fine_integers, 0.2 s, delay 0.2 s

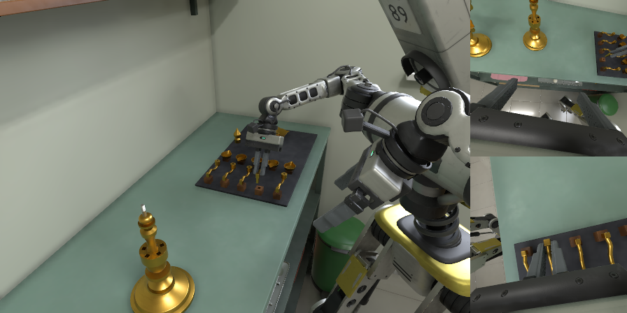R 249 -402 93, 33 35 -88, 73 -69 0, 11. L 313 47 327, 38 -44 -82, -76 -65 -1, 110. Base. Camera 593 381 665, -27 -81 -52, -94 34 -3
24917,-40198,9346,-26342,-11352,-6757,1142,31305,4663,32677,25203,-11704,8009,11000,0,0,0

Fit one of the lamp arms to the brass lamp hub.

31297,-34553,13361,-27401,-9619,-6826,0,31334,4673,32668,25203,-11699,8001,11000,-1,-1,-3
